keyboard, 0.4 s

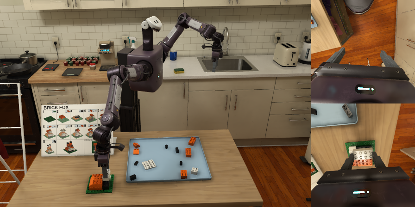R -258 900 1074, 0 100 0, 5 0 -100, 56. L 401 639 1838, 0 100 0, 30 0 95, 110. Base. Camera 993, -1 44 90, 100 2 0

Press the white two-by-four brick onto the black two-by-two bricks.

R> f3 x10
